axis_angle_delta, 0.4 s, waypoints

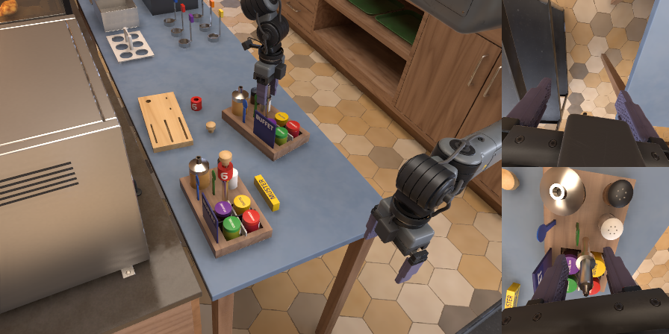R 232 -320 126, 0 0 -100, -81 -59 0, 50. L 255 298 179, 0 0 -100, 0 -100 0, 94. Base. Camera 698 591 851, -30 -64 -71, -92 38 5

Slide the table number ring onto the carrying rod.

right position: 0.5 -0.4 6.4; rotation: 0.08 -0.17 0.98 0.3; gripper: 5.4
left position: 0.0 0.0 0.0
base: 0.0 0.0 0.0
